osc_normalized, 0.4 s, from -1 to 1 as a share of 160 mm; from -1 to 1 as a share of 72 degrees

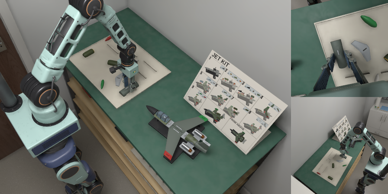R 456 42 34, 0 0 -100, -7 100 0, 37. Base. Camera -74 -754 1203, 38 47 -80, 78 -62 0

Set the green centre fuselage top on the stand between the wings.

[-0.004, -0.003, 0.040, 0.000, 0.000, 0.000, 0.51, 0.000, 0.000, 0.000]
